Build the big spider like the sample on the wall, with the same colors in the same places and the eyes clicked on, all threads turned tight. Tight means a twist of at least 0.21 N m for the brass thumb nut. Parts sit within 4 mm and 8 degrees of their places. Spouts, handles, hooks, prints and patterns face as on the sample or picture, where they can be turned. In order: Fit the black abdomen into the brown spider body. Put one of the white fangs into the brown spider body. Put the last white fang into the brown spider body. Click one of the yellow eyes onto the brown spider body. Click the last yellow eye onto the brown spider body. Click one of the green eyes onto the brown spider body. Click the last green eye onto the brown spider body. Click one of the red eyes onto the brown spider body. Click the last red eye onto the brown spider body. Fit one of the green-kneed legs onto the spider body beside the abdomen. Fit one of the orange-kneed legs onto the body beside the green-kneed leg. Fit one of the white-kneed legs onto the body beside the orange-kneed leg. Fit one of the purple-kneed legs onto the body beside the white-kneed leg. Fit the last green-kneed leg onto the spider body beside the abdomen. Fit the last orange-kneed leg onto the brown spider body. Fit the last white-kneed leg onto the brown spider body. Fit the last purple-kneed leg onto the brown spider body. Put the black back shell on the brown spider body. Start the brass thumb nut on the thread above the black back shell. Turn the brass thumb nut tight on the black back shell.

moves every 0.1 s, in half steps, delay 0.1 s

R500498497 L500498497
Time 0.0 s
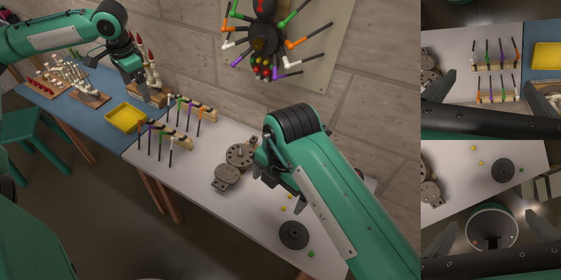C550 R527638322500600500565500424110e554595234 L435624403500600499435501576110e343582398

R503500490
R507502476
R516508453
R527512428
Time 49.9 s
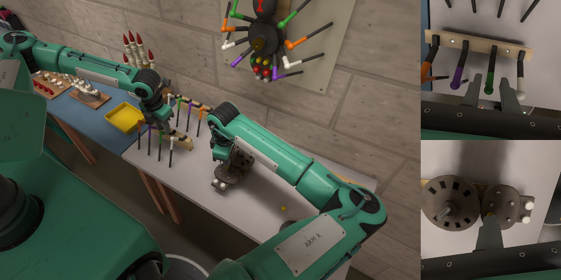C550 R499682374500600500467500406000e562633305 L444674408502600502582500443030e354594420

R500512497
R500514497
R500518497
R500522497
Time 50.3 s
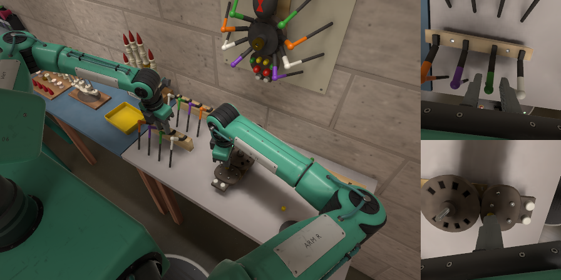C550 R499683374501600500467501406000e561633305 L443674408502600502582500443030e354594420

R500528497
hold
hold
hold
R501512498
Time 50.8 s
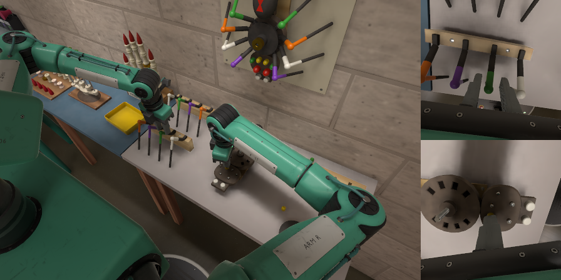C550 R499683374501600501467501406000e561634305 L443674407502600502582500443030e354594420

R502498497
R505482493
R514468488
R532476472
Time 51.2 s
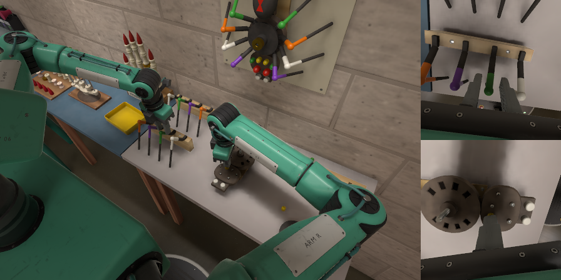C550 R499682374500600499467500406000e562633305 L444674408502600502582500443030e354594420

R554498455500502500530
R576516441
R590522432
R594526427
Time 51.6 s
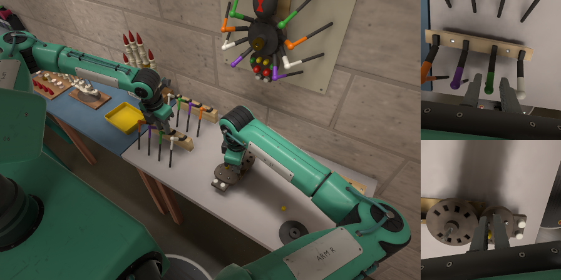C550 R510681366500600500466500406021e569631294 L444674408502600502582500443030e354594420

R591526427
R589526431
R585528435500500500500
R574528445
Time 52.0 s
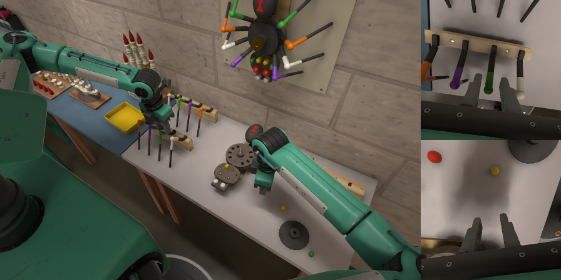C550 R530687350500600500466500406030e576630270 L444674408502600502582500443030e354594420

R556530456
R530526475
R513522489
R502512497
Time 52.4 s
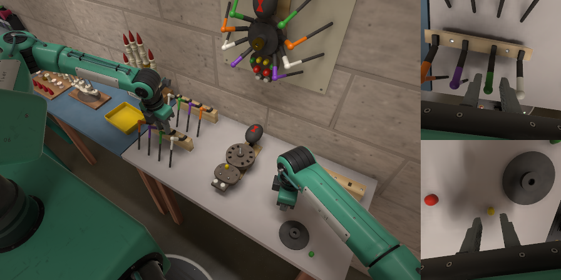C550 R542693341500600500466500406030e578630256 L444674408502600502582500443030e354594420

hold
hold
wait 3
R497498500
hold
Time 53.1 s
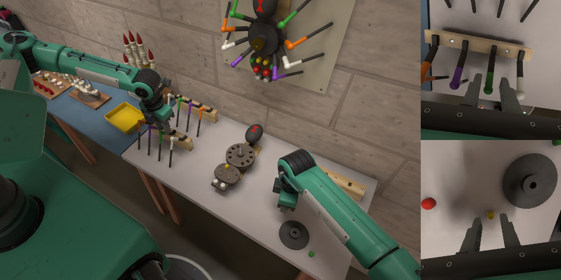C550 R542695341500600500466500406030e578630255 L444674408502600502582500443030e354594420

hold
hold
R498506499
R500514497
R500522497
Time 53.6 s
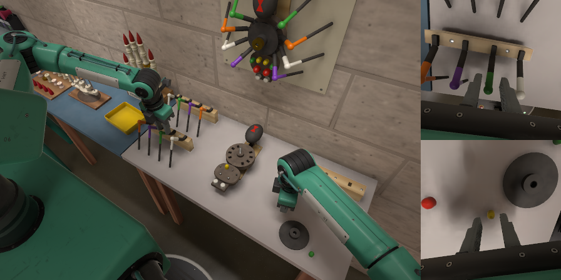C550 R542695341500600500466500406030e578631256 L444674408502600502582500443030e354594420

R501526498502498501500
R500524500
R500514500
R498504499
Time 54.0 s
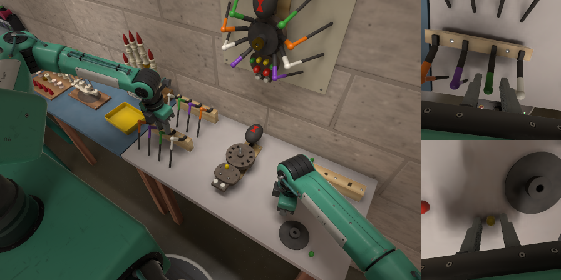C550 R543700341500600500467500406030e577633255 L444674408502600502582500443030e354594420

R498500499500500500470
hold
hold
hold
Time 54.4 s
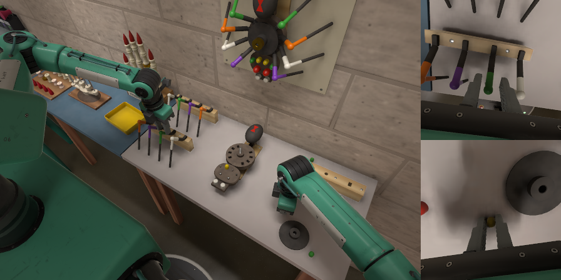C550 R542701341500600500467500406013e577633255 L444674408502600502582500443030e354594420

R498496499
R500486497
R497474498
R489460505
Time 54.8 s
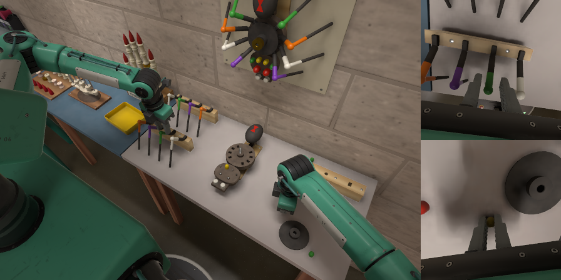C550 R543700341500600500467500406012e577633255 L444674408502600502582500443030e354594420

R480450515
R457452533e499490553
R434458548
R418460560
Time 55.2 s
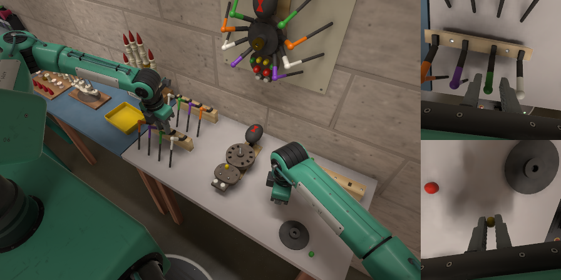C550 R536690346500600500467500406013e577630260 L444674408502600502582500443030e354594420

R410460564
R409462566
R413464563
R422468558
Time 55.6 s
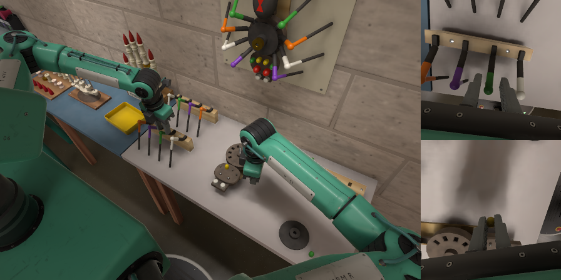C550 R518682360500600500467500406012e573631282 L444674408502600502582500443030e354593420

R434474548
R451494534
R467512523
R483522510
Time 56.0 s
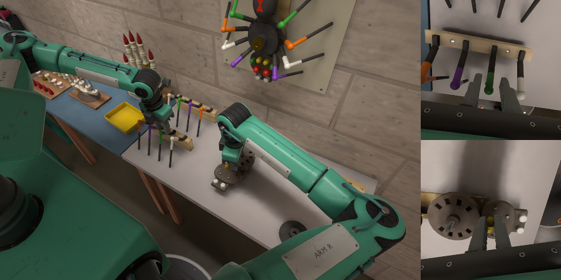C550 R505679370500600500467500406012e566631299 L444674408502600502582500443030e354593420

R494522501
R500514497
hold
hold
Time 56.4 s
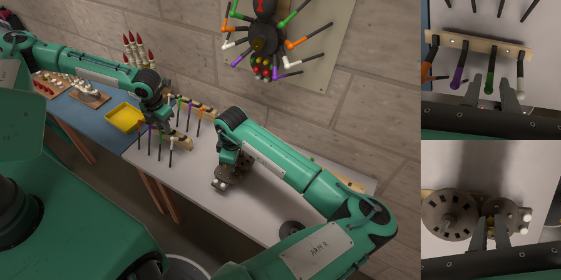C550 R503683371500600500467500406012e564634300 L444674408502600502582500443030e354593420

hold
hold
R502498497
hold
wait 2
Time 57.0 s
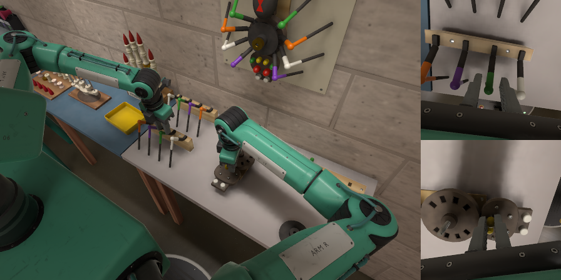C550 R504683371500600500467500406012e564634300 L444674408502600502582500443030e354593420

R498502499
R497508500
R498512499
R500512497
R500506497
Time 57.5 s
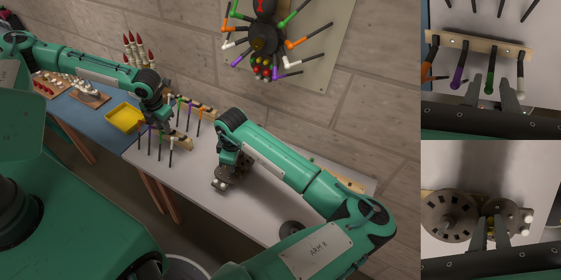C550 R503685371500600500467500406012e564634300 L444674408502600502582500443030e354593420

hold
hold
hold
R498502499
R498504499500500500510
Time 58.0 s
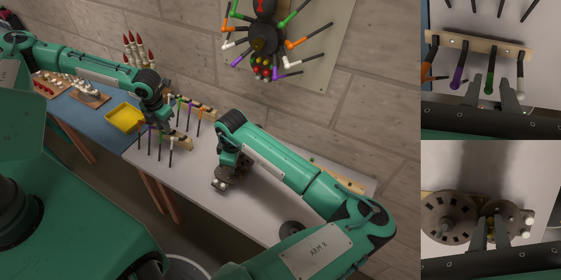C550 R503686371500600500467500406012e564635300 L444674408502600502582500443030e354593420

R498502499500500500506
hold
hold
hold
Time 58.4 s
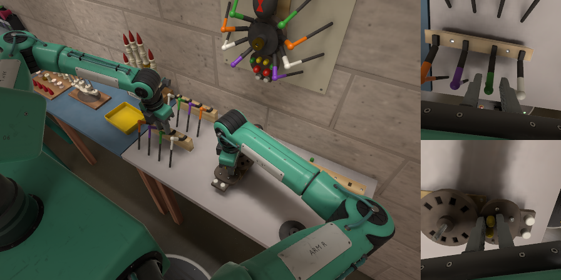C550 R503686371500600500467500406018e564635300 L444674408502600502582500443030e354593420

R500490497
R500482497
R500478497
R500478497
hold
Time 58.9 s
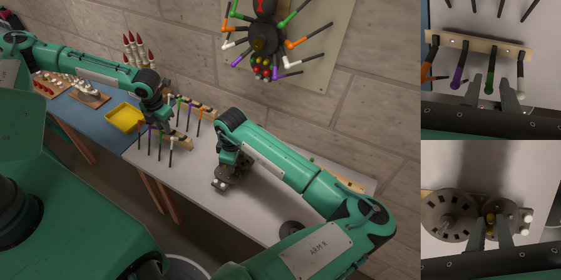C550 R503684371500600500467500406018e564634300 L444674408502600502582500443030e354593420

R501494498
hold
R501498498500500500482
R500498497
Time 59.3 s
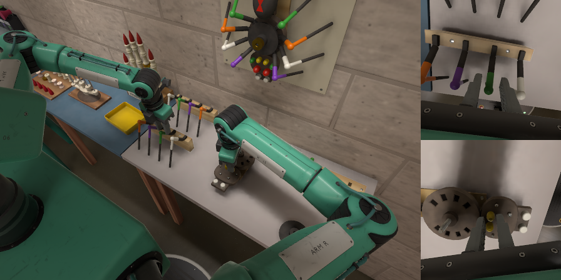C550 R503682371500600500467500406018e564633301 L444674408502600502582500443030e354593420

hold
hold
R500502497
R501508498
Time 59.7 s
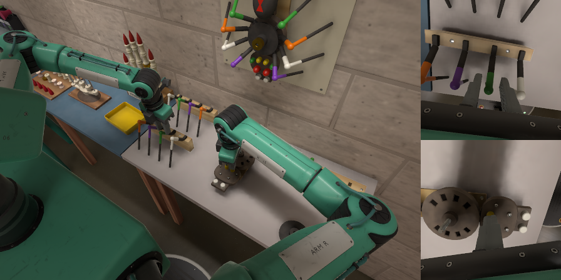C550 R503682371500600500467500406000e564633301 L444674408502600502582500443030e354593420

R501514498
R500514497
R500520497
R500524497
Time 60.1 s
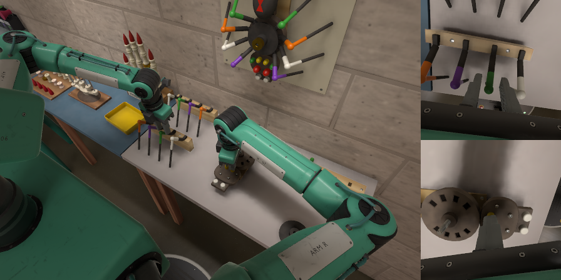C550 R503683371500600501467500406000e564634300 L443674408502600502582500443030e354593420

R500526497
hold
hold
R500510497
R501496498
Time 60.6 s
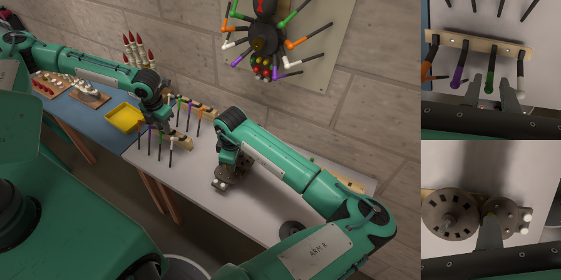C550 R503683371500600501467501406000e564634300 L443674408502600502582500443030e354594420

R508480499498488499500
R523466502499474494500
R554474507500460493500
R587490515500452490530
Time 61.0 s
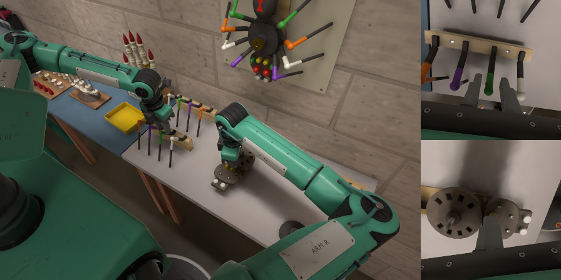C550 R506680371502600499476500403000e565631301 L444674408502600502582500443030e354594420

R611504523501446488500
R625508528501442488500
R628510527501442488500
R628508527504442488500
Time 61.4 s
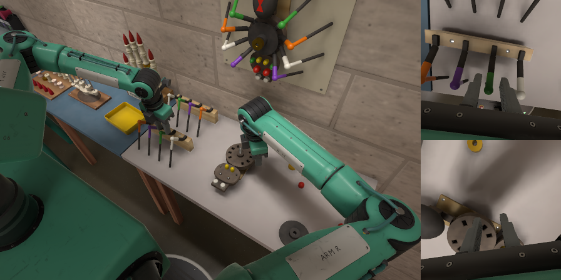C550 R528680376509600502515500401030e570625295 L444674408502600502582500443030e354593420

R627508529506440487500
R625512528506440487500
R621520527508442489500
R611528523507446490500
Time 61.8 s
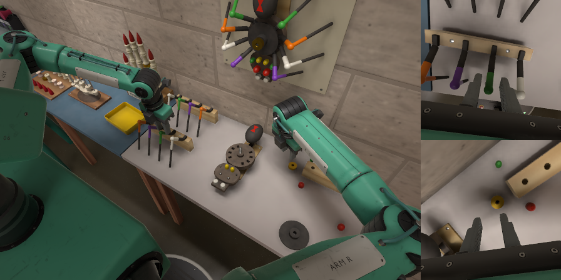C550 R555682383515598510555500416030e573622288 L444674408502600502582500443030e354593420

R589538517506454492500
R563542511506464495500
R534538507505478496500
R513526502504490498500
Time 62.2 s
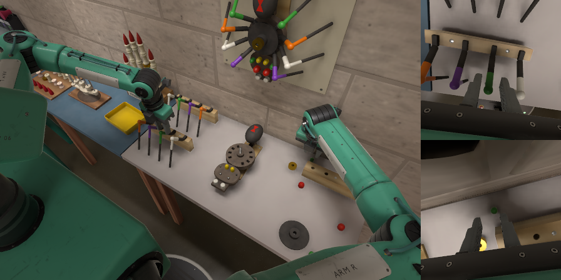C550 R575690387515597519580500439030e574624284 L444674408502600502582500443030e354593420

R500514500501496498500
hold
R498498499
hold
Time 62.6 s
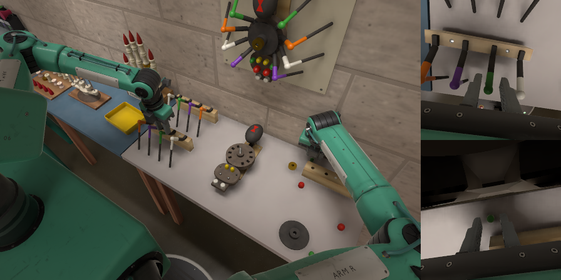C550 R577694387515597521582500443030e574625283 L444674408502600502582500443030e354593420

hold
R498504499
R497512498
R496522499
R496526499
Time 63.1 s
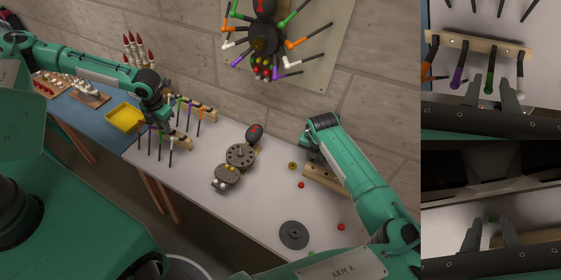C550 R576696387515597521582500443030e574626283 L444674408502600502582500443030e354593420

R496522499
R497514498502500501500
R497506498
R498500499500500500470
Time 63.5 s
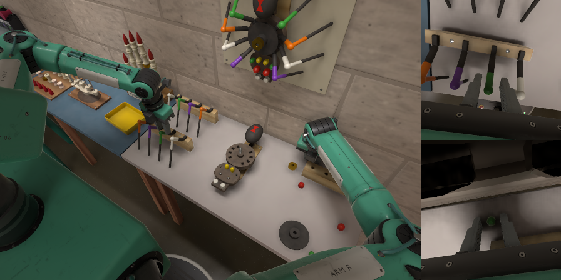C550 R576701387515597522582500443030e573628284 L444674408502600502582500443030e354593420

hold
hold
R500498497
R500496497
R500486497
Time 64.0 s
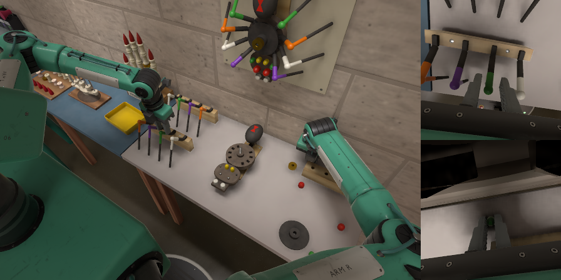C550 R576701387515597521582500443013e573628284 L444674408502600502582500443030e354593420

R497470498500502500500
R487450501500510500500
R470438504500520500500
R442434503500534500500
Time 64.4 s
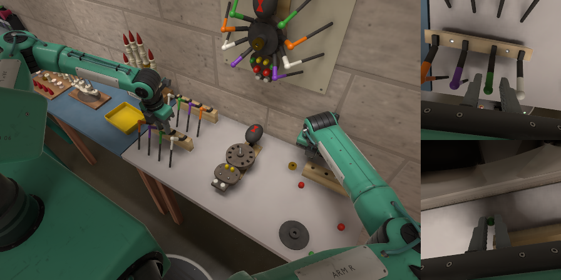C550 R574693387516597521579500439013e574626284 L444674408502600502582500443030e354593420

R412442499500544500500
R395454489500548500500
R386468478500548500500
R384478467500548500500
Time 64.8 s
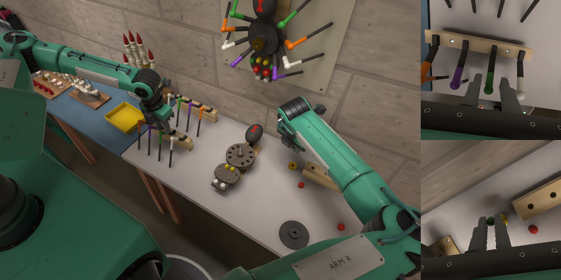C550 R555682386522596515556500417013e573622289 L444674408502600502582500443030e354593420

R383482464499546502500
R383484464499546502500
R381482467499546502500
R379484470499548502500e466508562
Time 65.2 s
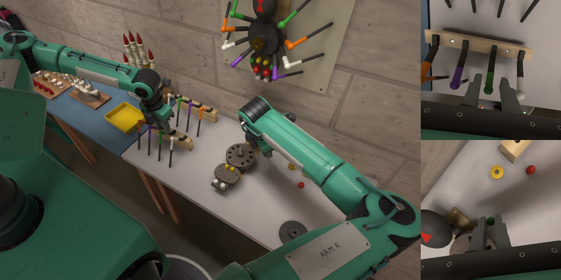C550 R531678379525596507525500403013e569624296 L444674408502600502582500443030e354593420

R379488477499548502500e459482574
R380496486500546500500e454456582
R390502493500544500500e452450578
R411516493502542501500e453480562
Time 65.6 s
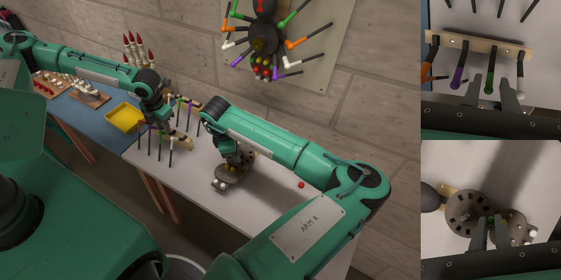C550 R505677375526596498492500400013e561620312 L444674408502600502582500443030e354593420

R439524496502538501500
R468526497500528503500
R490520497499516502500
R500510497
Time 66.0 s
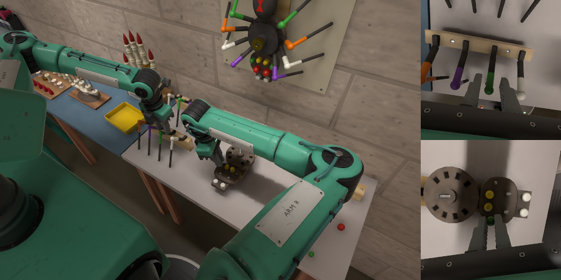C550 R494682375524597492468500405013e553620321 L444674408502600502582500443030e354594420

hold
hold
hold
R501504498
R501508498
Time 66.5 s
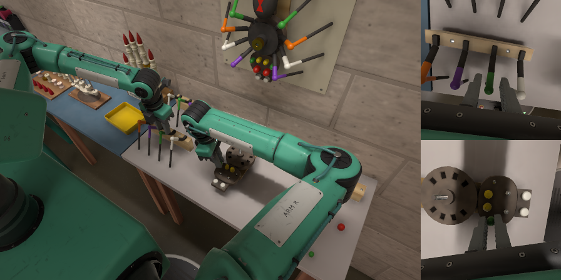C550 R494683375524597491467500406013e552621322 L443674408502600502582500443030e354594420

R501510498
R501510498
R501508498
hold
